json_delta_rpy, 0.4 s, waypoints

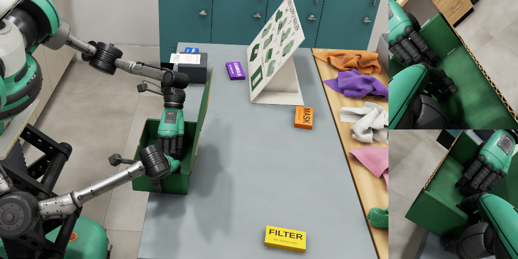R 485 -118 824, 1 5 -100, 6 100 5, 34, tips 15 36 125, 21 85 125, 4 87 125, -12 85 121, -28 81 109. L 483 44 817, 0 -1 -100, 4 100 -1, 53, tips 15 -13 124, 20 -78 125, 4 -83 125, -12 -83 121, -27 -86 110. Base. Camera 638 -1042 1719, -5 80 -60, 100 8 2

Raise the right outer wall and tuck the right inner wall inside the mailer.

{"right": {"position": {"x": 1.1, "y": -1.2, "z": -0.3}, "rotation": {"roll": -0.1, "pitch": 0.2, "yaw": 0.0}, "grip": 0.05, "thumb": {"thumb_x": 3.5, "thumb_y": 27.8, "thumb_z": -13.0}, "index": {"index_x": -0.5, "index_y": -16.6, "index_z": -1.0}, "middle": {"middle_x": 0.0, "middle_y": -8.5, "middle_z": -0.5}, "ring": {"ring_x": 0.0, "ring_y": -4.0, "ring_z": 0.0}, "little": {"little_x": 0.0, "little_y": 0.1, "little_z": 0.0}}, "left": {"position": {"x": -0.8, "y": 1.3, "z": -12.3}, "rotation": {"roll": 0.0, "pitch": 0.4, "yaw": 0.0}, "grip": 0.57, "thumb": {"thumb_x": 0.2, "thumb_y": 0.5, "thumb_z": 0.6}, "index": {"index_x": 0.2, "index_y": -3.0, "index_z": 0.0}, "middle": {"middle_x": 0.0, "middle_y": 0.6, "middle_z": 0.0}, "little": {"little_x": 0.1, "little_y": 0.6, "little_z": 0.0}}, "base": {"forward": -0.1, "left": 0.0, "turn_left": 0.0}}
